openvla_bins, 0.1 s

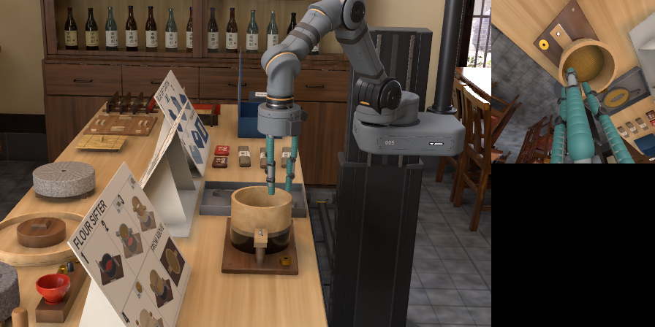R 76 53 1685, -2 94 33, -100 -1 -3, 40. Base. Camera 772, 2 -95 -32

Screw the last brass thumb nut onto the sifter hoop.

130 130 122 129 91 114 80 128 128 128
